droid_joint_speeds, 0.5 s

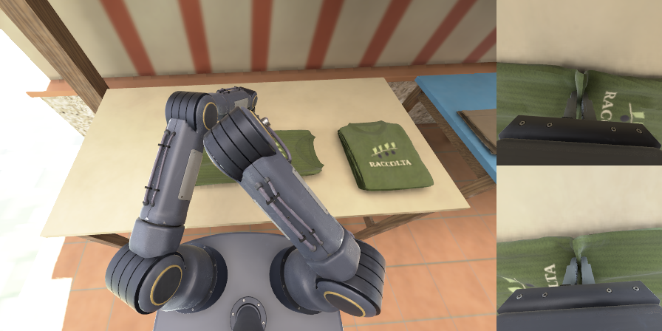R joints -57 71 -48 94 42 44 -7, 452 2 30, 0 -1 -100, -8 100 0, 7. L joints -21 74 -9 54 -12 59 -151, 608 15 29, 0 0 -100, 9 -100 0, 8. Torso joints 533. Base. Camera 42 1 732, 52 0 -86, 1 -100 0

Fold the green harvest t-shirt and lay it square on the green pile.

[-0.07, -0.11, -0.07, 0.01, -0.08, 0.12, 0.05, 0.96, -0.03, -0.10, 0.01, 0.00, -0.01, 0.11, 0.00, 0.94, 0.000, 0.000, 0.000, 0.000]
